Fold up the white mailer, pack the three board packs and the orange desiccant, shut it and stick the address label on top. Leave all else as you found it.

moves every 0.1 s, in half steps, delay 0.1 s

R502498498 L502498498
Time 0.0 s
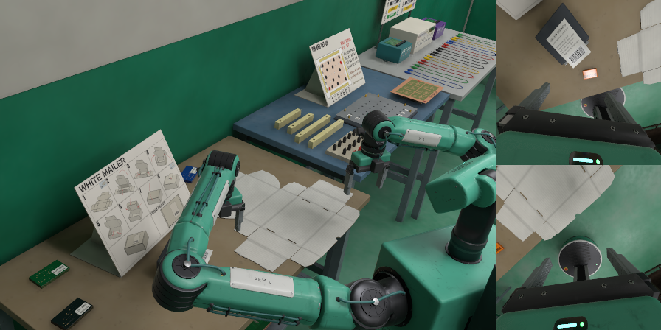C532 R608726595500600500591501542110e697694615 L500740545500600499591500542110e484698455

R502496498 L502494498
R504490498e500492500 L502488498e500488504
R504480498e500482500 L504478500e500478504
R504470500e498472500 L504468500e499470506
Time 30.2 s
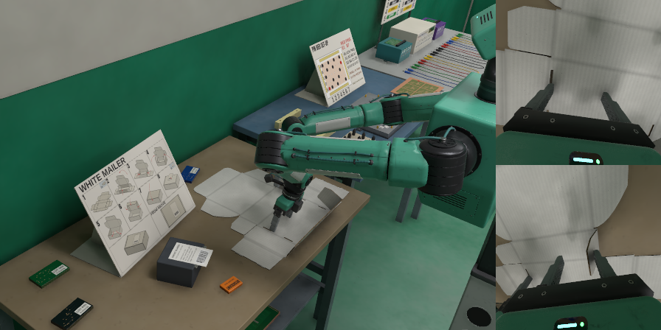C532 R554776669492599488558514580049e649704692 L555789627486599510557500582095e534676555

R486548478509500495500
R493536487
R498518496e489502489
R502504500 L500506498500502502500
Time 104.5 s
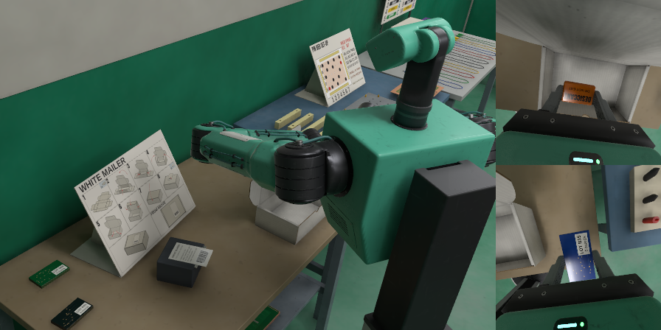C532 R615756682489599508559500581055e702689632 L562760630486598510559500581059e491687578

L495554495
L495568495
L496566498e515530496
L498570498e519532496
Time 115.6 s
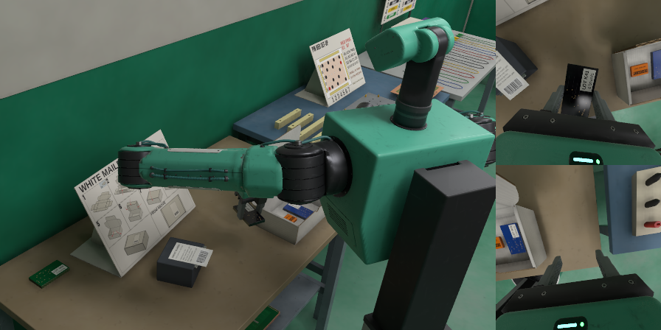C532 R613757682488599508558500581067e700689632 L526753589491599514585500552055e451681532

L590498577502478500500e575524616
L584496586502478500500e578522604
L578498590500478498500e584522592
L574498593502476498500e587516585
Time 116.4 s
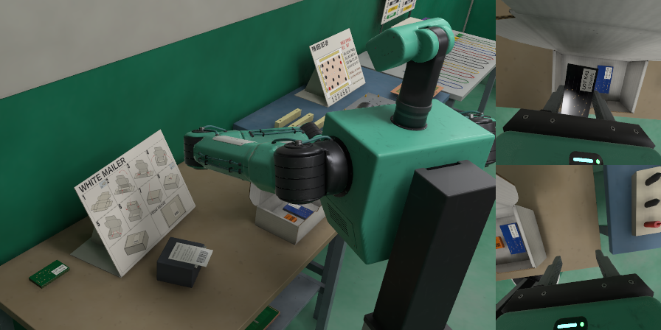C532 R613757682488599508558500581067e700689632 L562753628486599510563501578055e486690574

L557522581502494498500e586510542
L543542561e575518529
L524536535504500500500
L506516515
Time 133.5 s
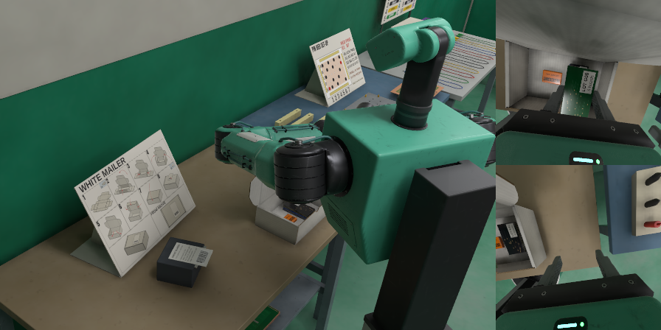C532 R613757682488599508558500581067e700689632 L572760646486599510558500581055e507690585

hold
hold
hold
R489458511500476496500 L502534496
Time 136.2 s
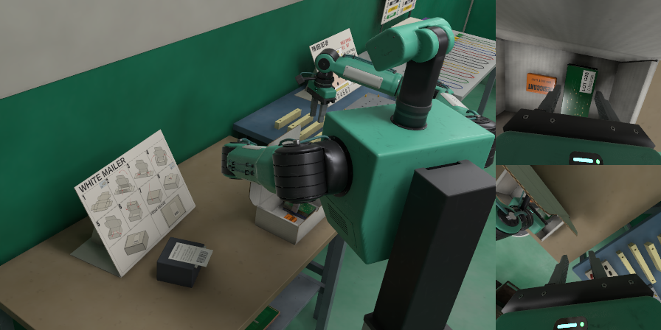C532 R581716689498600498455500590040e665671647 L572784646486599510558500581067e512701582

R498498496
R500498496
R495494495500496498500 L500488496
R462476494500476496500e451478506 L500446496
R428456492499456494500 L498400498
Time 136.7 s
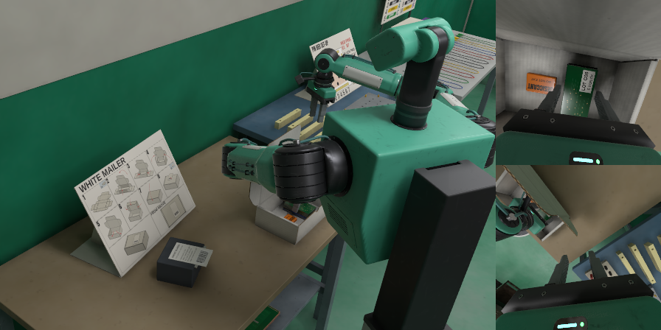C532 R580715689498600498455501589040e664671647 L573783646486599510558500581067e512701582

R409444489498458496500 L496378500504508500500e468440516
R415448488500470496500 L498378498506518501500e468436514
R449466492502484498500 L502376500508530501500e467434510
L504378500512540501473e463434506
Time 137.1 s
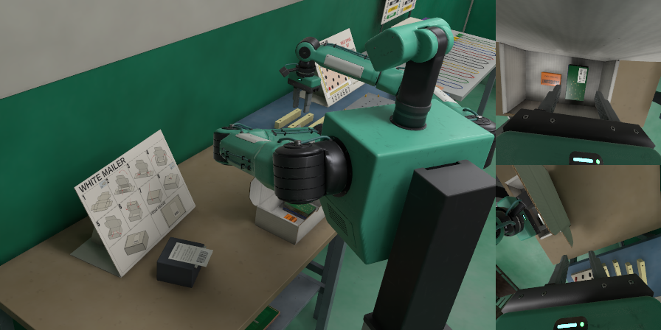C532 R563706688502600498432503573040e646663648 L572759646487598514563498577067e505690585

L506376503514544502500e463432504
L504376502512544501500e464432500
L502376502512542499500e466434496
L498378500514542500500e467440492
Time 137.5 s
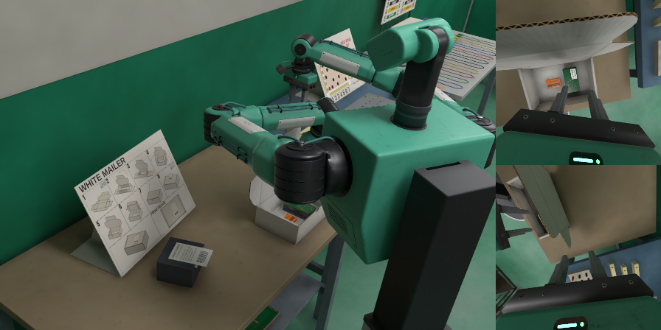C532 R562704688502600498430503572040e644662648 L573733647492596526584492554040e497675586

L481388494514544500500e454446480
L457402485514544500500e430450462
L424436475514542500500e407474437
L401472466512542499500e395502415
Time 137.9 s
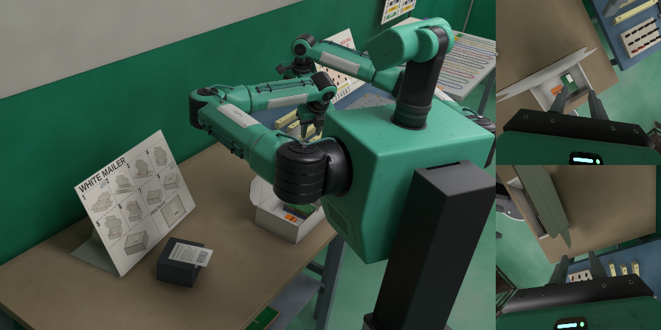C532 R562704688502600498430503572040e644663648 L569709646503593537597488523040e486662581

L390492463512544499500e391512397
L388498461514544502500
L388498461514542502500
R502498496 L392498461512542499500
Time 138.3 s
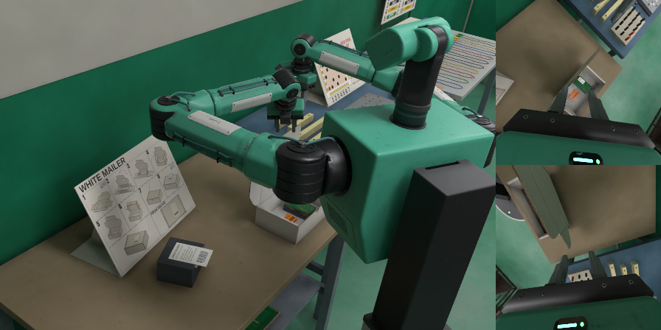C532 R561704688502600498430503572040e644662648 L546705639516588544599487489040e463662559

L394496463514544500500
L392498463514544502500
L392498463514542502500e460504393
L392500461514542500500e471504402
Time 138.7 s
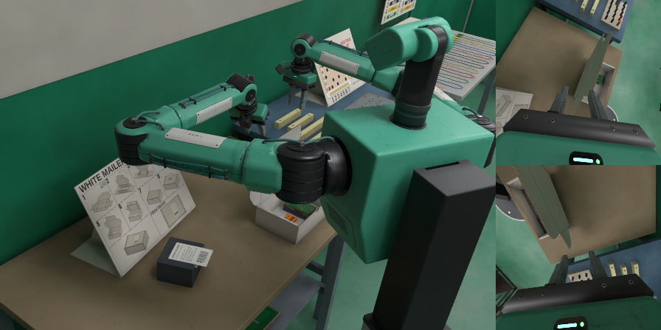C532 R561704687502600498430503572040e644662648 L522705631531584545590490457040e449665533

L400512462514544500500e482512417
L409534465514542502500
L440568477510528501500
L475586491
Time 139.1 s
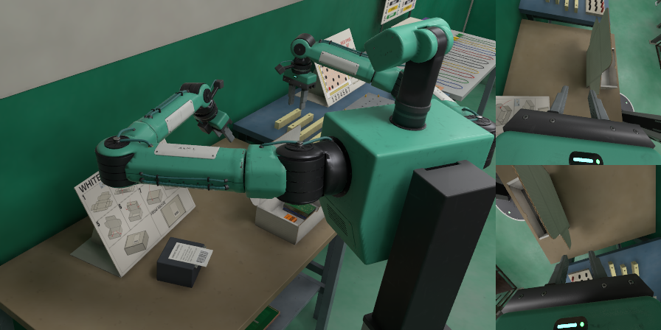C532 R561704687502600498430503572040e644662648 L500709623545579541571496430040e443668513

L496564498500504502500
L502528498
L504506498
hold
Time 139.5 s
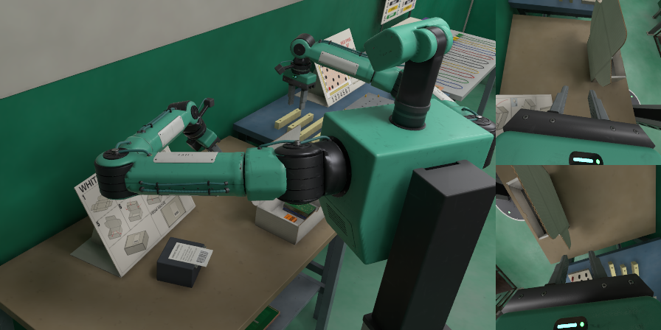C532 R561704687502600498430503572040e644662648 L496722622547579539567497426040e444673511

hold
hold
hold
hold
R504498498 L504498498
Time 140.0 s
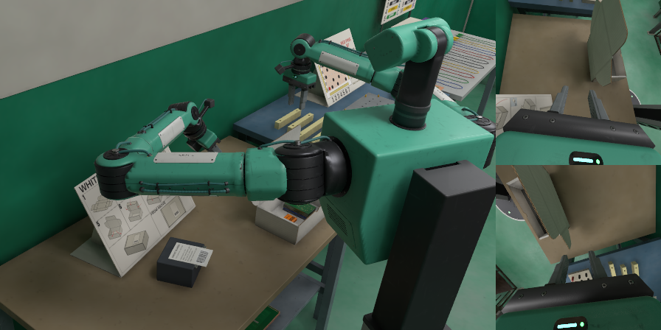C532 R561704687502600498430503572040e644662648 L496722622547579539567497426040e444673511

R506498501 L506498501
hold
hold
R504498498
hold
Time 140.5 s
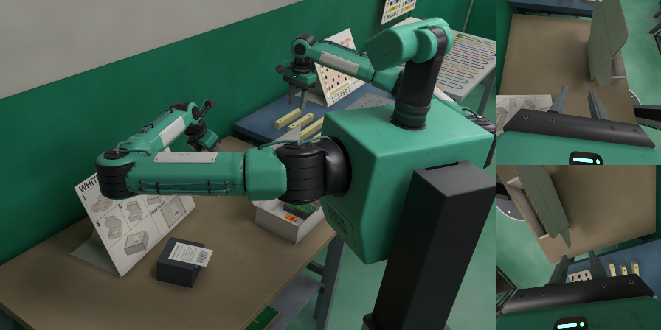C532 R562704688502600498430503572040e644662648 L496722622547579539567497426040e444673511

B499498501
B496489506
B492475515
B489462523
B486452529
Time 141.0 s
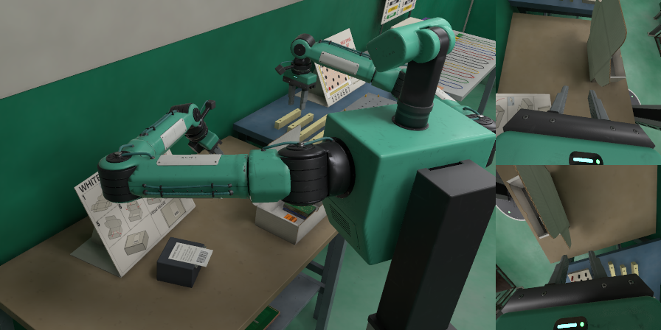C532 R562704687503600498429503570040e647662649 L498723620547579540569497428040e449673508

B484446533
B484445534
R496500498 B485448532
B487456527
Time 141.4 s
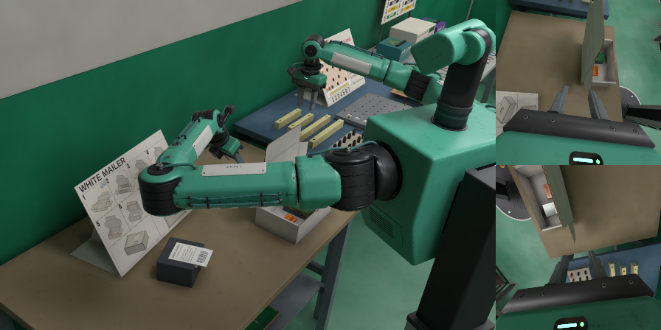C532 R570704686502600499422503563040e656662656 L513722613542579545575497434040e473673497

B490468520
B494481512
hold
hold
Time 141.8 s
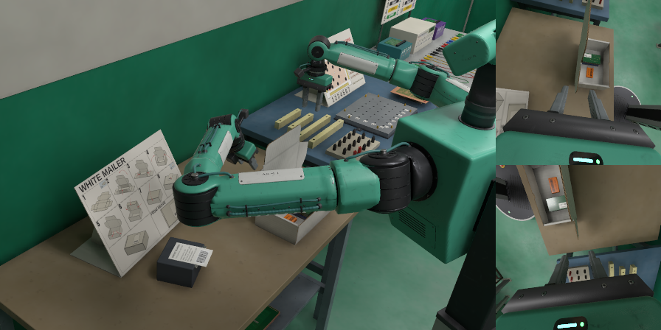C532 R574704686502600499419503558040e661662661 L522722610539579547579497439040e489673491

L496500496
hold
hold
hold
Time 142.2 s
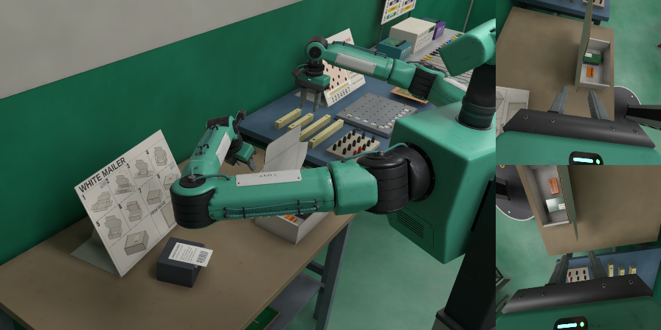C532 R572705685503600499419503558040e661662661 L520722609539579547579497439040e489673491

hold
hold
hold
hold
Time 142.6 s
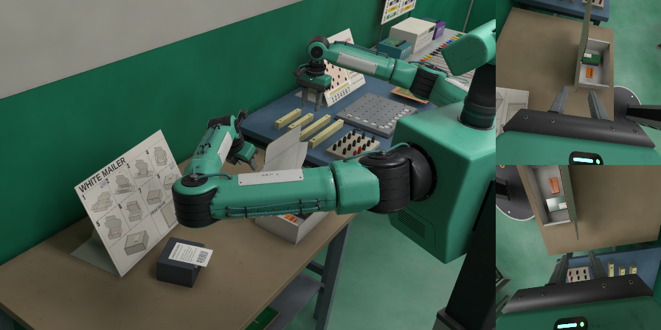C532 R573704685503600499419503558040e662662661 L521722609539579547579497439040e489673491

R502546496 L499546494
R503594494 L493588489
R501612494 L495570491502498500500
R498596496500498502500 L498522498
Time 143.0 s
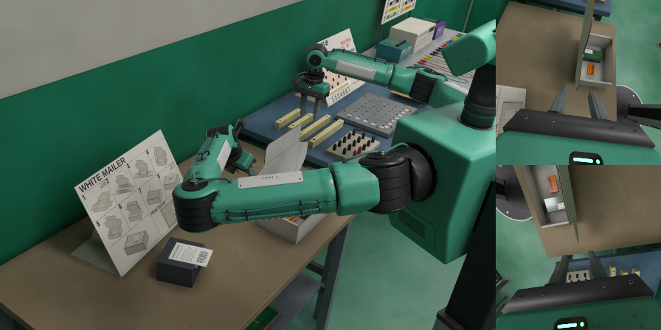C532 R573714685503600499419503558040e662668661 L520732608539579547579497439040e490677490

R502564496
R504526496
hold
hold
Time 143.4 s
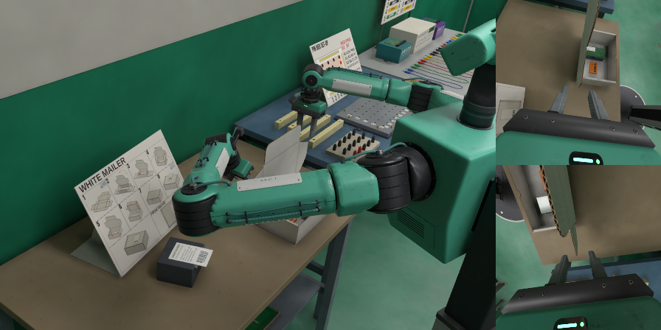C532 R572729684502600499418503557040e662675659 L519735608539579548580497440040e490678489

hold
hold
hold
R506518497500502500500e496504498 L513518510
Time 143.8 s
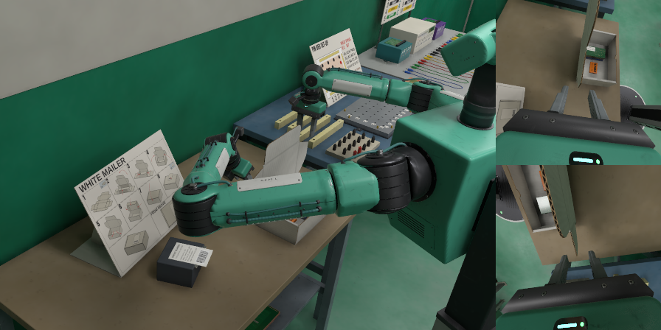C532 R572729684502600499418502557040e662675659 L519735608539579548580497440040e490678489

R507538495 L524536519500498502500
R507548495500502502500 L529546526500496502500
R506544497502504502500 L525542523502496502500
R506532497502502502500 L518530516
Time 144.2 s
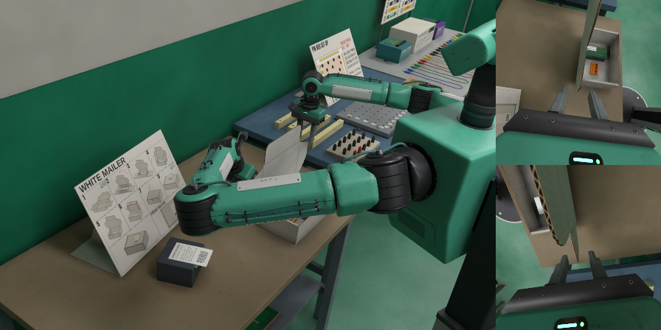C532 R573736684502600499419502558040e663678659 L523742611538579549581498441040e491681494

R504520496500500502460 L513518510500500502460
R502506498
R502502498500500500500 L504500500
hold
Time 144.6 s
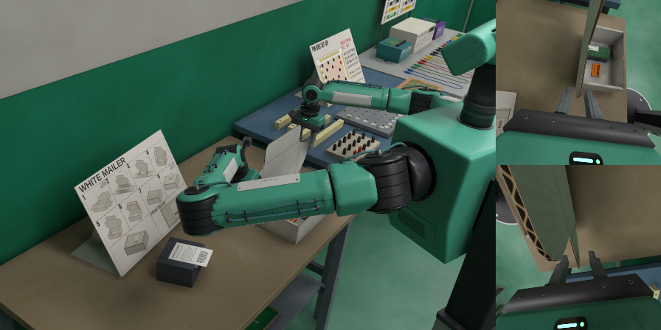C532 R573741683501600499420501559040e663681658 L525747614537579549581499441015e491684497

hold
hold
hold
hold
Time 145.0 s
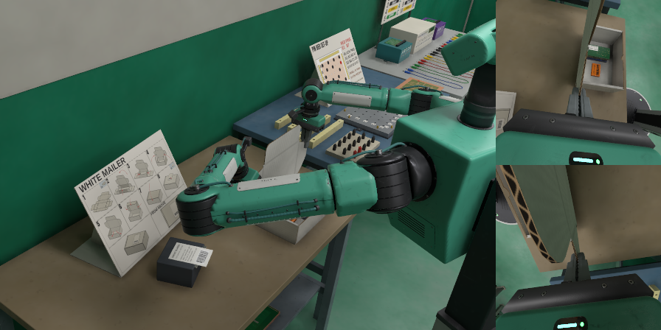C532 R573741683501600499419501559002e663681658 L525747614537579549581499441002e491684497

R504498498500504500500 L504498498500494500500e498494504
R513498491502528500500 L515500494500472502500e497492492
R520498482502552502500 L526500487502450502500e505516476
R523498475502564502500 L538502484502438502500e517552474
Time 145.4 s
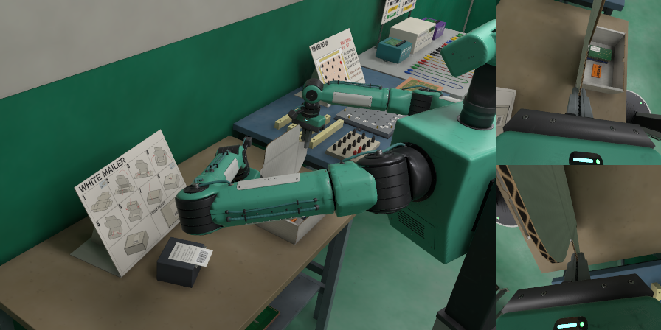C532 R574741683501600499425501566002e665682659 L526746613532579552586499449002e491683496

R524498471502570502500 L542502487502434502500e523570489
R520498468502570504500 L543504491504432502500
R518500466503572506500e528514501 L543506497505430505500
R514502463503572508500e526516499 L544508501507430505500
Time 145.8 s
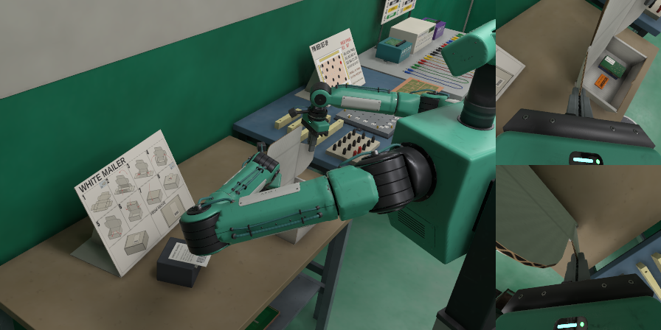C532 R579742677498600501466498594002e672685659 L533746611501578562600502496002e495695492

R513502461503572510500e525520497 L544510505509430505500
R509504461502572514500e525526495 L543510509513432506500
R505506460502572516500e523528493 L543512511515430506500
R503508460500570518500 L541512515517430506500
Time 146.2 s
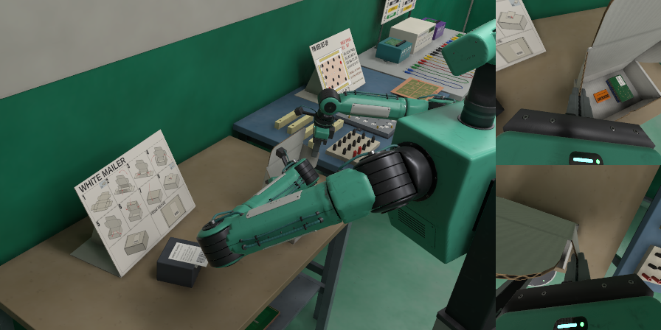C532 R581743669491599507519495598002e679689659 L542748611464572559588505547002e506713505

R500508462499570522500 L538514517519432506500
R506514466505550525500 L531518508523452513500
R515518474513520528500 L527524491524480521500e538530517
R521522478519504528500 L522526482521496527500e515516496
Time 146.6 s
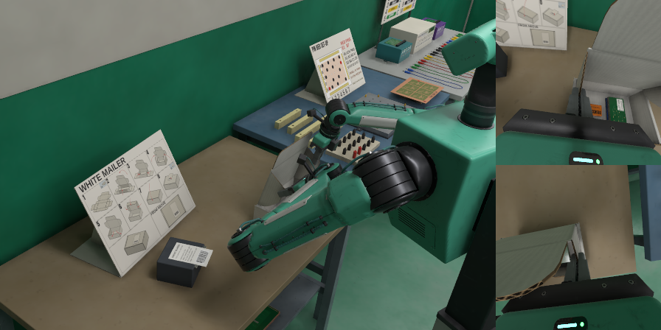C532 R581746662480597515563501578002e686697657 L549751614435561545557500582002e524729520

R520522480521500529500 L518528482521500527500e515514494
R520526482521500527500 L516530486521500527500
R518528484521500527500 L514532488521500529500
R518530486521496527500 L512532487519502530500
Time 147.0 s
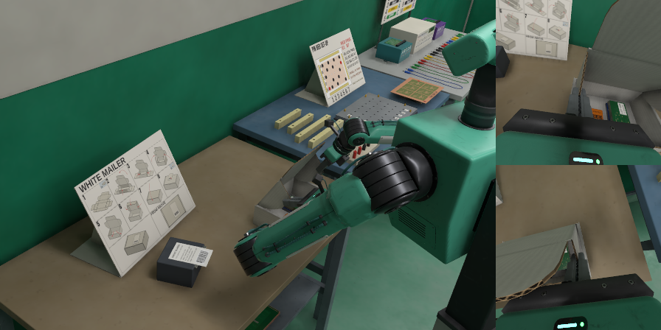C532 R586751658460587530564503577002e700703653 L553756611424538553556498583002e528733519

R518530488523494525518 L512532487519504530500
R511518489518496516500e532518482 L507524489514504522500e517514490
R505506493
hold
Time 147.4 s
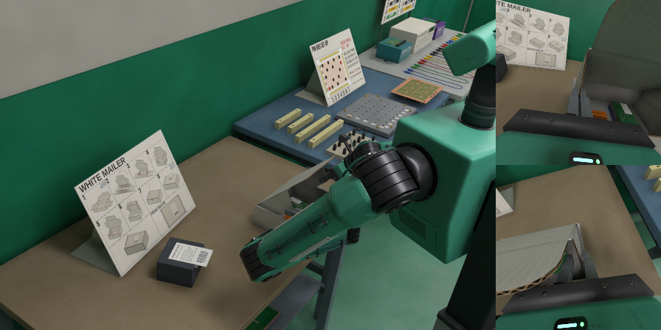C532 R589757656445572541561501579020e711710647 L555763609420515558558499581002e531736518

hold
R516480488
R538452472
R548442488500498500500
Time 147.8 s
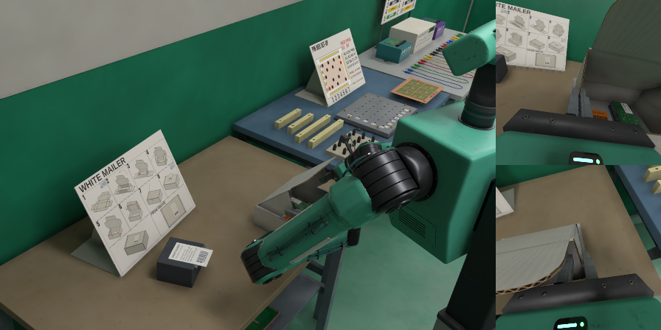C532 R590756655445572542561501579020e712709648 L555763609420514558558499581002e532736517

R544450519500496498500
R534454540501482490500
R521452541504464480500
R502446534505454474500
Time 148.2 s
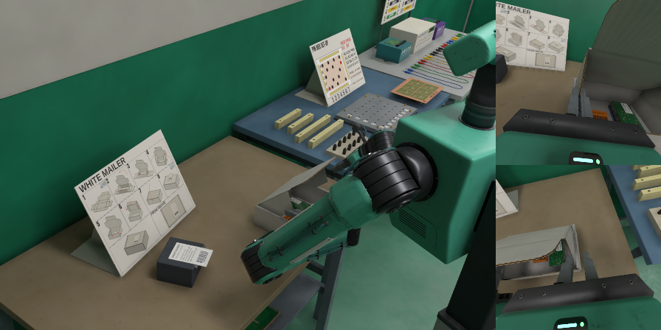C532 R599745658445574539556499583020e722700650 L555763609420514558558499581002e532736517

R483442526505452472500
R468442518505450472500
R462442514505450472500e437442535
R458454495505450470500e426450532
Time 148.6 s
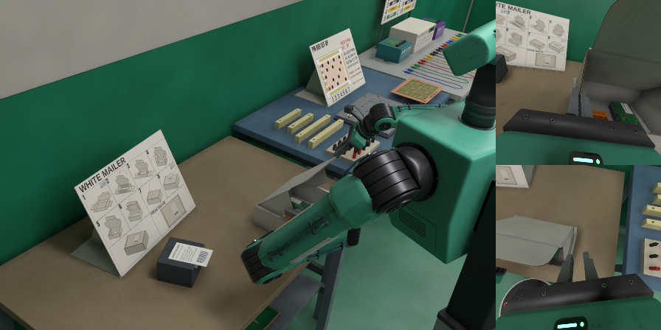C532 R597733664449583523522487597020e718685657 L555763609420514558558499581002e532736517

R453470470505452470540
R451488452505452472500
R454500442505452474500
R459508439505452472500
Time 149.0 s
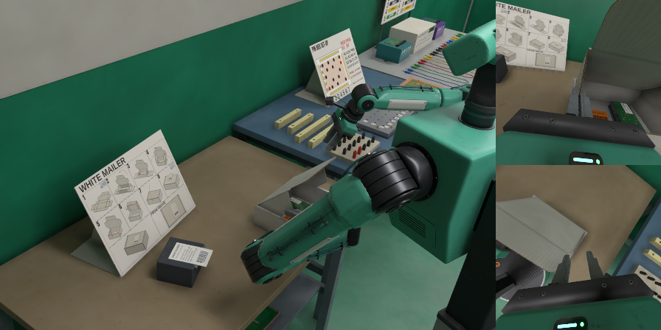C532 R587727660462592509483483597043e701677663 L555763609420514558558499581002e532736517

R461508437507452473500
R459508439507452473500
R459508441505452472500
R461506441505452472500
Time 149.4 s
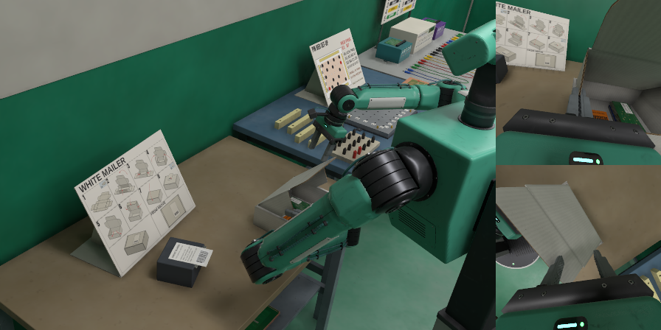C532 R578729647479598502446486583060e681675663 L555763609420514558558499581002e532736517

R463506441505452474500e398482480
R480510451506466485500
R506518468506486497500
R522524480505498507500
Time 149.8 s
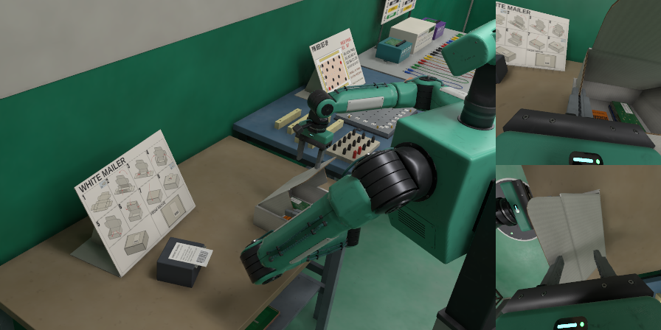C532 R570731635496600502420496560060e662672660 L555763609420514558559499581002e532736517

R526530485507500511500 L502498500500500500500
R520536488509500511500
R513542491509500511500
R502544498507502511500
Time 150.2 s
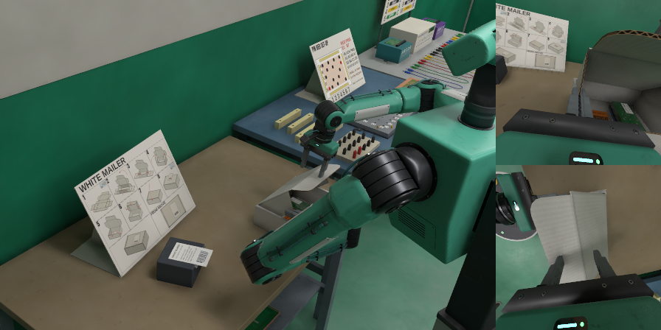C532 R574737632490599508420487559059e666675661 L555763609420513559559500581002e532736517

R493542505507502511500
R487536511509500513500
R482532514510500515500
R480526516512500516500
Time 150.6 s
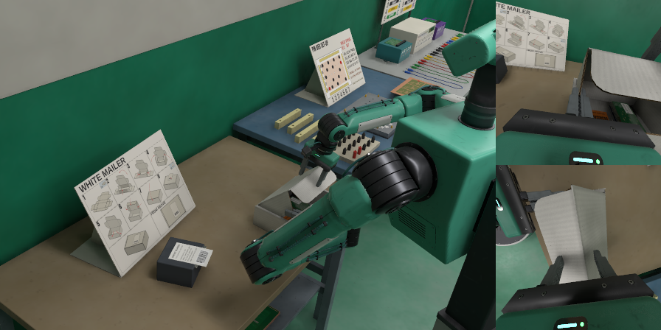C532 R573745633482597514422477558060e668680660 L555763609420514558559499581002e531736517

R480520516512500518500
R484518512509500513500
R489520509505502507478e498508498
R493514507
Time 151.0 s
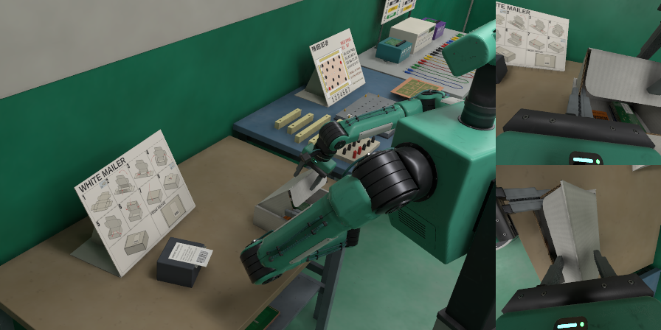C532 R569749635472594520424466556060e669683659 L555763609420514558559500581002e531736517

R496504504502500504500
hold
hold
hold
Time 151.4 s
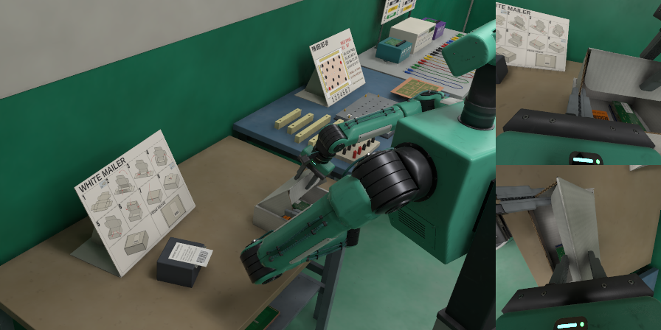C532 R568751636471593522425464555039e669683659 L555763609420514558558500581002e532736517

L504498498502502498514
hold
L502498498500500500500
hold
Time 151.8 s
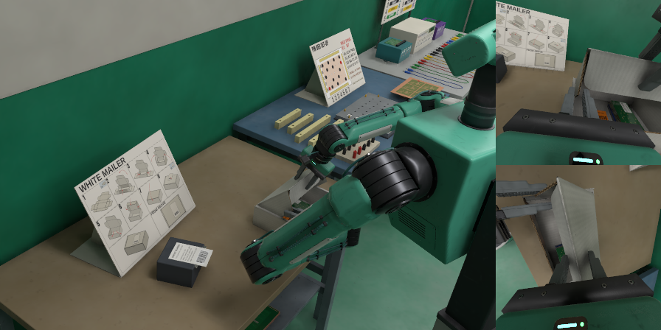C532 R568751636471593522425463555039e669683659 L556763609420514558559499581016e532736517

L507500493
L533498474504500502500e527524473
L554494452505502505514e549542447
L548486437e545540429
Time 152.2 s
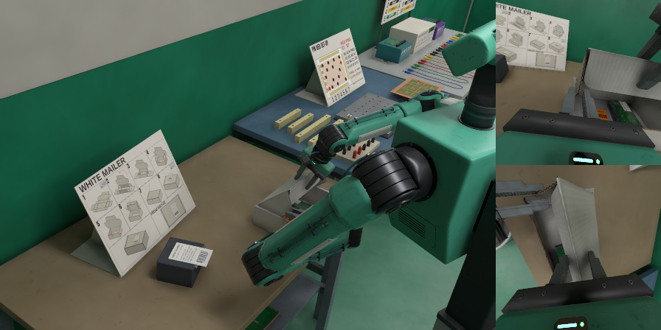C532 R568751636471593522425463555038e669683659 L558763607420513558559499581016e534738515

R500506498502502504500 L520482434494500503500e530528419
R502516496510502515500 L479492441475500509500e513512411
R505528495519500524500 L446504447456500517500e485494422
R507532493519500526500 L433508450450502518500
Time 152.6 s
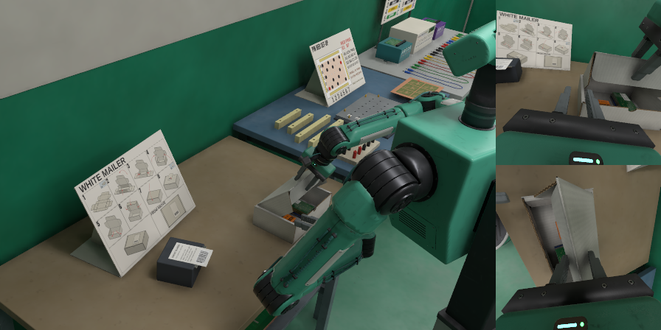C532 R568752636466591525427458554039e670685659 L562760594420514558559508580030e541745497

R509530493517500526500 L431510450448502518500
R509530493517500524500 L431510450448500518500
R509530493517500524500 L431508450448500518500e447460472
R509530493517500524500 L432508448448500516500e446458476
